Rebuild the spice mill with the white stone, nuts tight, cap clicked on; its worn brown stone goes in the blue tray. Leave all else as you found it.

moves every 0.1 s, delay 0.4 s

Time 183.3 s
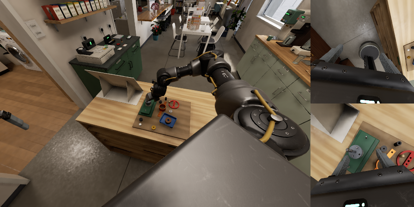C550 R502657388477587545589500545080e572569363 L365597289500600500583500556110e362522229 E465549

R516517497500501500500
R510514499
R505510500
R501505499
R499502499
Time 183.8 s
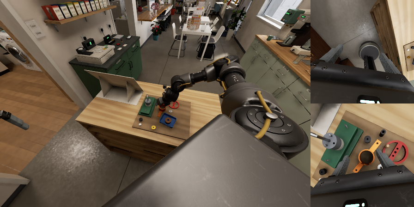C550 R515665385478586545590500543080e586573359 L365597289500600500583500556110e362522229 E465549

hold
hold
hold
hold
hold
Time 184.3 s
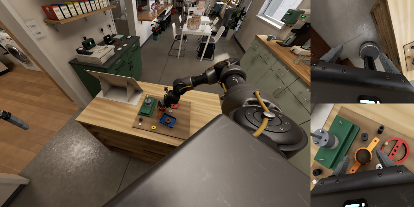C550 R516668385478586545590500543080e587575358 L365597289500600500583500556110e362522229 E465549

R500500501
R500501501
hold
R500500500
hold
R500501500
R500508500500502500500e493501502
R500515500500504500500e490506502
